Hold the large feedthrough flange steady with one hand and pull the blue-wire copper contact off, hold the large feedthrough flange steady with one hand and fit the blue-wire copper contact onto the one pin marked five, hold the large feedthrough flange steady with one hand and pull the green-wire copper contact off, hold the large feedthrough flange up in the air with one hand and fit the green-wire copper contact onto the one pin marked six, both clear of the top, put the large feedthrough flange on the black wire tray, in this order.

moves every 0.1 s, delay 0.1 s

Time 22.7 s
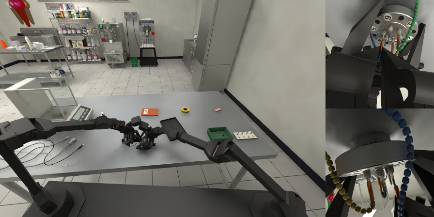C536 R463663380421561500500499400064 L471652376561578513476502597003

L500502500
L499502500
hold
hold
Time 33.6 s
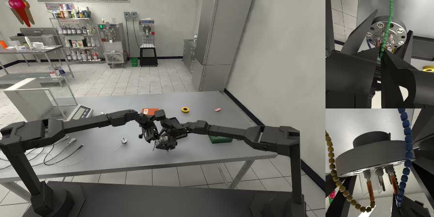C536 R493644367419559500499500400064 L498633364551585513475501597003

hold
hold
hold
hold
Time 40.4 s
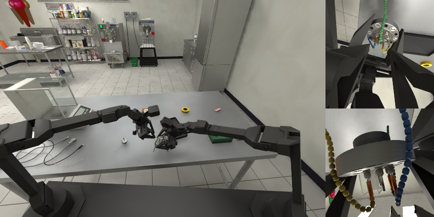C536 R493643367419558500499500400064 L491625364553584513477500597030

hold
hold
hold
R502471509503503505500 L497488498501498497536
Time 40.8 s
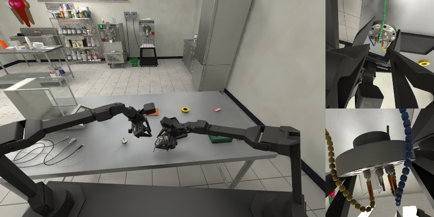C536 R493643367419558500499500400064 L487622363552584513477500597030

R508469516503506505500 L496488497502495497500
R516470529503511505500 L493487496501490498500
R525471541503516505500 L490486495502485498500
R533471551503520505500 L487487493501482499500
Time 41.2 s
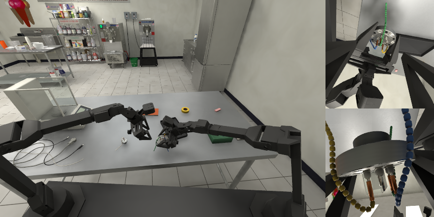C536 R495643371419558504494499400064 L486622362551584516470501595066

R538472557504522504500 L484488493501480499500
R540475561503523503500 L483489493501480500500
R540479563503523503500 L481489492501479501500
R538479559504521503500 L482490493501480501500
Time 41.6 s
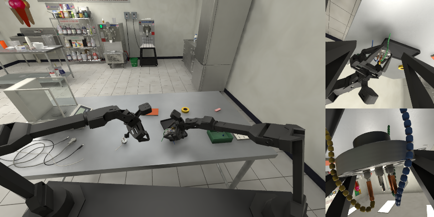C536 R507644388422559522471498404064 L481622360545586525448502585066

R535479554504520502500 L482490493501482501500
R527480543504516502500 L485491495502486501500
R518480533504512502500 L488491496502490500500
R508481521 L492491497
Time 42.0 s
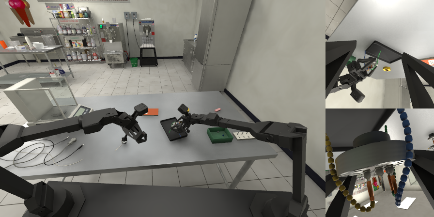C536 R519644403429559538452498412064 L476621359536587533431501573066

hold
hold
L498490499501499498500
hold
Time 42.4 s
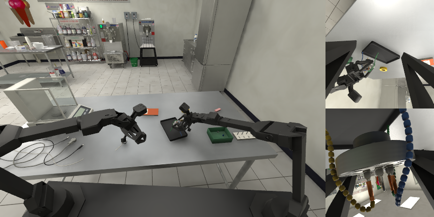C536 R520644406431560540449499414064 L475622358535587534430500571066

R497482506
L499490499
hold
hold
